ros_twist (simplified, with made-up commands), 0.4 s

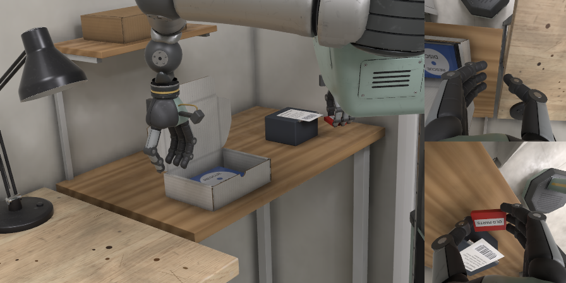R -17 -678 69, 0 0 -100, -27 96 0, 59, tips 0 -50 145, 23 18 146, 0 26 147, -23 26 147. L 433 -193 140, 4 -2 -100, 65 76 1, 30, tips 0 24 145, 23 -23 146, 0 -24 147, -23 -23 147. Base. Camera 300 1105 616, 3 -95 -32, -100 -1 -6

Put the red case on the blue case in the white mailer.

right_twist: {linear: {x: 0.027, y: 0.053, z: 0.090}, angular: {x: 0.00, y: 0.00, z: -0.15}}
right_gripper: {position: 0.044}
right_thumb: {thumb_x: 0.000, thumb_y: 0.000, thumb_z: 0.000}
right_index: {index_x: 0.000, index_y: 0.003, index_z: 0.003}
right_middle: {middle_x: 0.000, middle_y: -0.002, middle_z: -0.001}
right_ring: {ring_x: 0.000, ring_y: 0.000, ring_z: 0.000}
left_twist: {linear: {x: 0.000, y: 0.000, z: 0.000}, angular: {x: 0.00, y: 0.00, z: 0.00}}
left_gripper: {position: 0.030}
left_thumb: {thumb_x: 0.000, thumb_y: 0.000, thumb_z: 0.000}
left_index: {index_x: 0.000, index_y: 0.000, index_z: 0.000}
left_middle: {middle_x: 0.000, middle_y: 0.000, middle_z: 0.000}
left_ring: {ring_x: 0.000, ring_y: 0.000, ring_z: 0.000}
cmd_vel: {linear: {x: 0.000, y: 0.000}, angular: {z: 0.000}}
